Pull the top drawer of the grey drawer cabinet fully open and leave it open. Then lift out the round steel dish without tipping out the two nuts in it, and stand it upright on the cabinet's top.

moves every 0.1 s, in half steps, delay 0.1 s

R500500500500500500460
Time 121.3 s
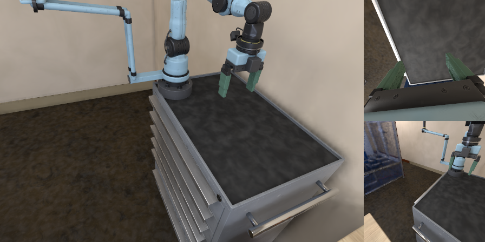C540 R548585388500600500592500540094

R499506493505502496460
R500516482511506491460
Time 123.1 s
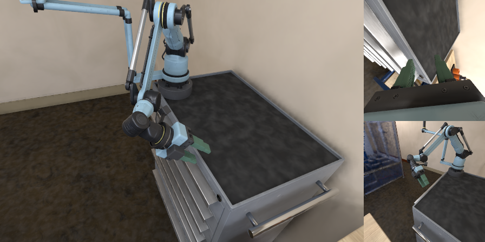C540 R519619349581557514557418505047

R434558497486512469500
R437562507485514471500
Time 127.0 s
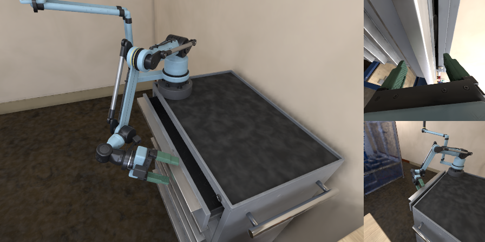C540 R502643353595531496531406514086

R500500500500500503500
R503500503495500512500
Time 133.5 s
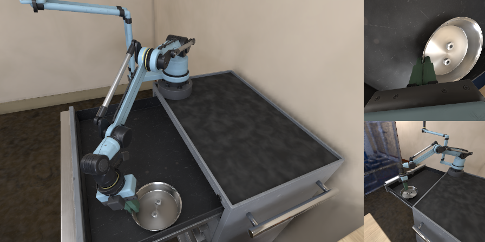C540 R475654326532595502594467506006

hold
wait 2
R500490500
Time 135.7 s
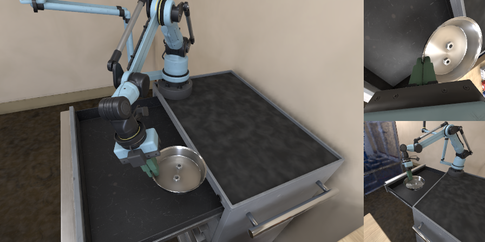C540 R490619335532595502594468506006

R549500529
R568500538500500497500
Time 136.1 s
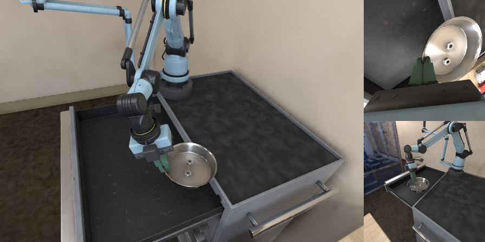C540 R501619341532595502594468506006

R597498556
R596500554
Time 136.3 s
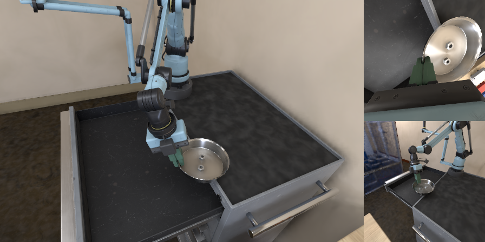C540 R511619347532595502594468506006

R597500556
R596500554
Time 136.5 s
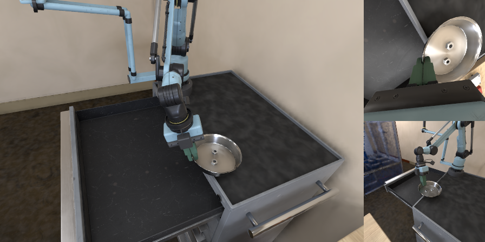C540 R521619352532595502594468506006

R584502546
R567508537
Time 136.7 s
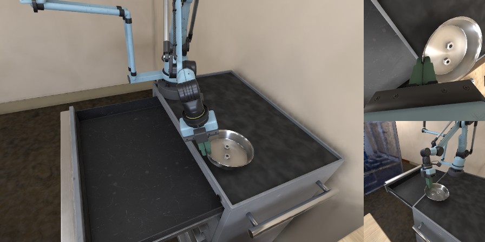C540 R531620358532595502594468506006

R541520522
R516530510
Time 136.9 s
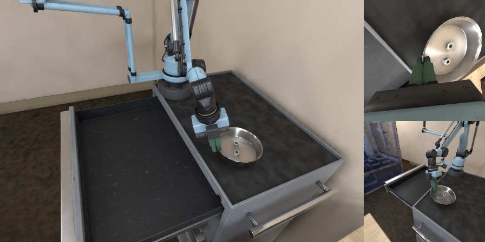C540 R538621362532595502594468506006

R503528500
R499522498500500500521
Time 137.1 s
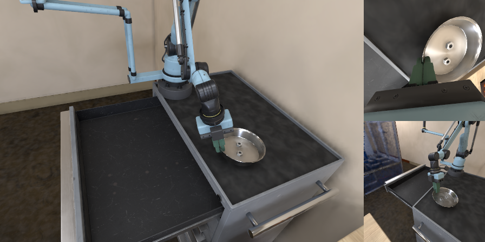C540 R539625362532595502594468506006

hold
R500502500
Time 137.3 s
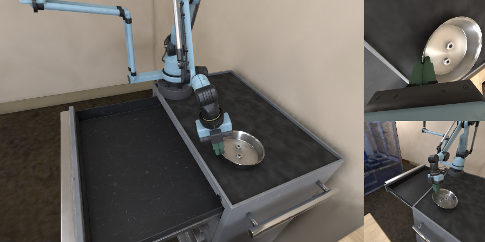C540 R539626362532595502594468506006

hold
hold
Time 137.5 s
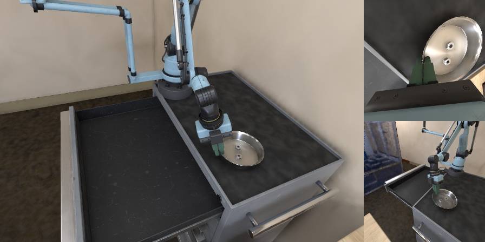C540 R539627362533595502594467506019

hold
hold
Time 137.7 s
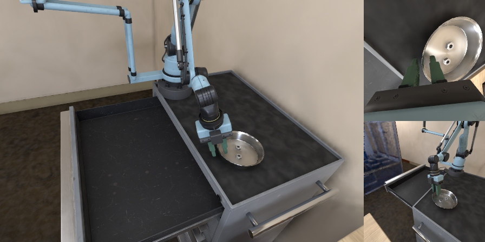C540 R539627362532595502594468506027

hold
R494486500
R489468499500500500540
R483444499500500500540
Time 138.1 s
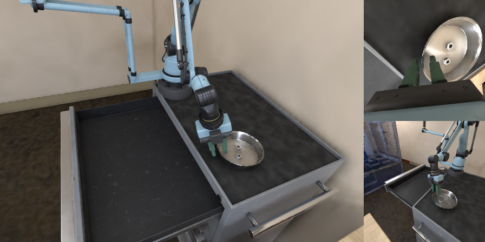C540 R538625362532595502594468506027

R480426499500500500540
R483416499500500500540
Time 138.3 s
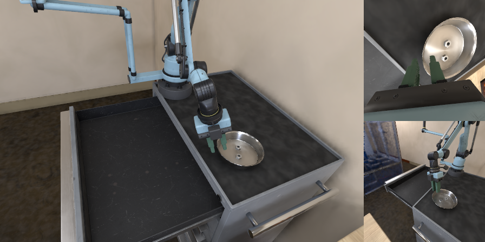C540 R536618362532595502594468506032

R489418499500500500540
R494434500500500500540
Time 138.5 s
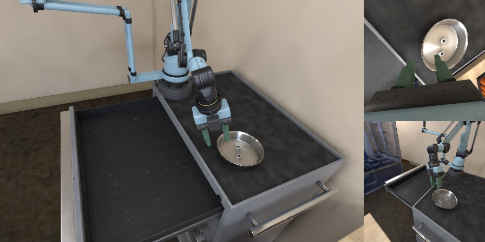C540 R534609362532595502594468506061

R497458500500500500526
R500480500
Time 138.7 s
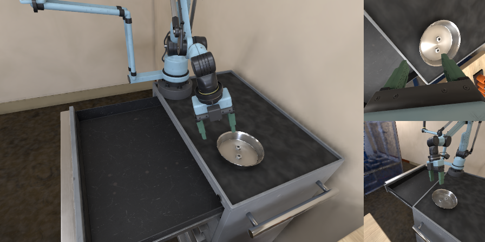C540 R534603362532595502594468506089

R500494500
hold
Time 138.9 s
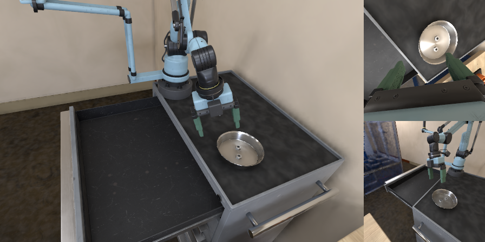C540 R534601362532595502594468506094

R500500500
hold
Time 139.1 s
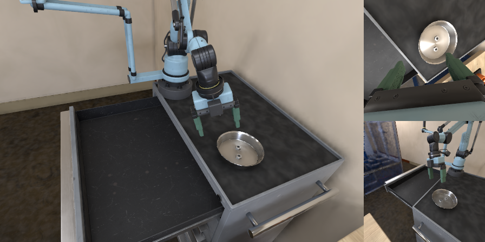C540 R534601362532595502594468506094

hold
hold
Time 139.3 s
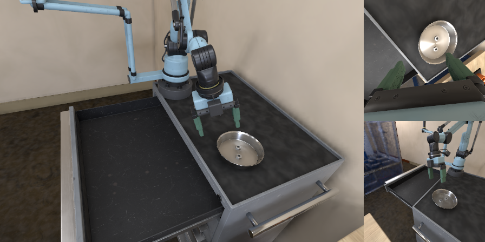C540 R534601362532595502594468506094

hold
hold
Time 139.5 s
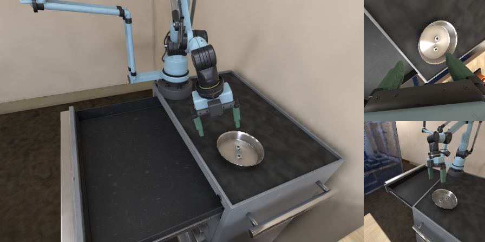C540 R534601362532595502594468506094

hold
hold
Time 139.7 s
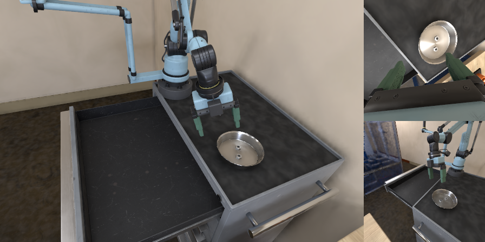C540 R534601362532595502594468506094

done
